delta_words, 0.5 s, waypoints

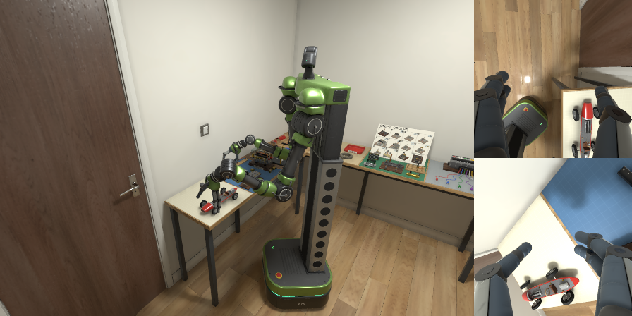R -84 806 1668, -47 88 9, 86 43 29, 65, tips 0 -42 146, 12 41 147, -12 40 147. L -170 733 1031, -29 95 -14, -71 -12 70, 126, tips 0 75 145, 12 -74 147, -12 -74 147. Base. Camera 1786, -1 42 91, 100 3 0

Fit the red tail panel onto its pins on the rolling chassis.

R right 44 up 18 away 137 tipaway 5 cw 15 tipright 5 open 1t500500500i500501500m500499500 L right 0 tipaway 0 B500500500
